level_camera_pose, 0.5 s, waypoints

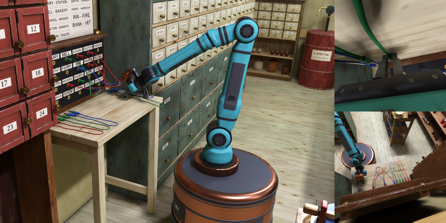R -228 662 1927, -70 64 31, -41 0 -91, 13. Camera 678, 1 36 93, 100 -4 0
R443666732430564531459500409013

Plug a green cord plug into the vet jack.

R441652728428564526459490409000
